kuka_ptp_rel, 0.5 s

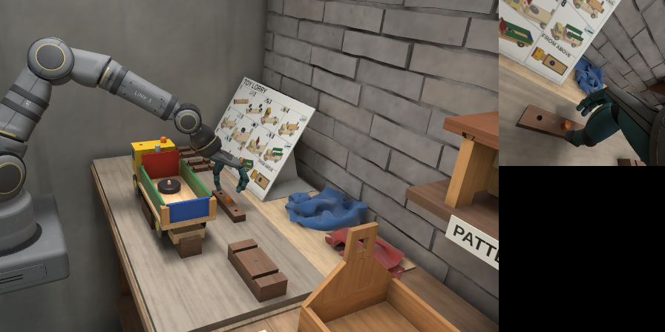R joints 145 -33 132 98 24 24 5, 581 -54 82, 0 -1 -100, 91 -41 0, 38, tips 13 14 105, 20 65 105, 5 64 105. Torso joints 473. Camera 147 -914 576, 45 79 -41, 88 -47 6

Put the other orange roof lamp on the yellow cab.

PTP_REL {A1 0.03, A2 -0.24, A3 0.02, A4 0.14, A5 0.59, A6 -0.27, A7 -0.46}
GRIP(36.4)
SET_thumb({thumb_x 0.0, thumb_y 3.1, thumb_z 0.0})
SET_index({index_x 0.0, index_y -2.5, index_z 0.0})
SET_middle({middle_x 0.0, middle_y -2.5, middle_z 0.0})
